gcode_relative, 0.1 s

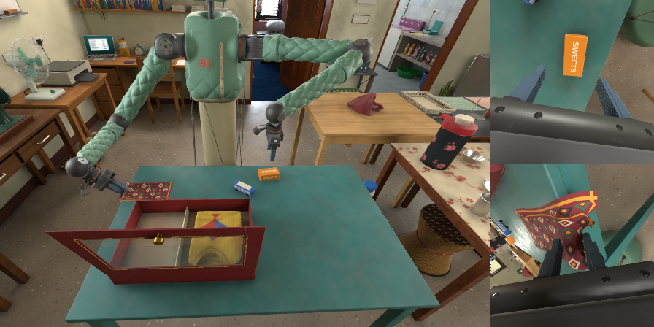R 708 -410 11, 0 72 -70, -13 -69 -71, 32. L 624 285 160, 0 0 -100, -100 0 0, 80. Base. Camera 1502 96 813, -77 6 -63, 5 100 3

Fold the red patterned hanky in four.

T1 G91 G1 X-0.5 Y-1.6 Z0.1 A0.0 B0.0 C0.0 S21.9
